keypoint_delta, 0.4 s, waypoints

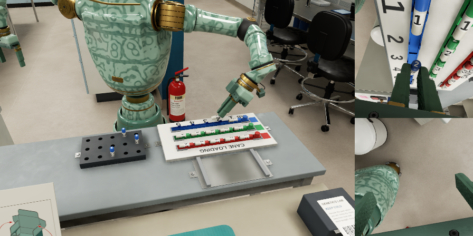R -734 491 1138, 0 100 0, -92 0 40, 110. L 157 543 807, -58 80 -13, 12 -7 -99, 11. Base. Camera 1457, 0 57 82, 100 0 0

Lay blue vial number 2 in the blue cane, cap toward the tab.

R500500500500500500500500500 L526516507487491510486486488 B500500500
